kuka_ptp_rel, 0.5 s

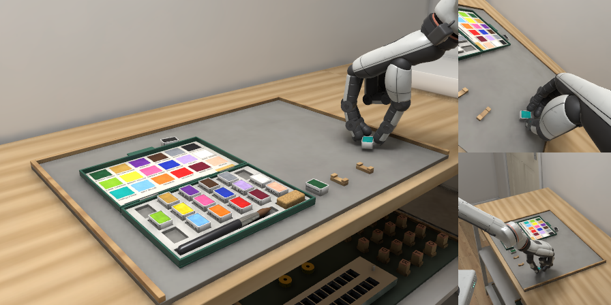R joints 5 -7 127 32 42 -82, 532 63 36, 2 1 -100, 81 58 2, 13, tips 21 50 176, 34 86 178, 9 82 177, -14 57 88, -30 57 79. Torso joints 324. Base. Camera -175 458 339, 90 -17 -41, -19 -98 -1

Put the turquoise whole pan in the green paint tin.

PTP_REL {A1 -7.34, A2 -6.32, A3 1.92, A4 -4.10, A5 2.35, A6 1.32}
GRIP(0.0)
SET_index({index_x -0.4, index_y -1.4, index_z 0.0})
SET_ring({ring_x -0.4, ring_y 1.7, ring_z -2.4})
SET_little({little_x -0.2, little_y 0.7, little_z -1.7})
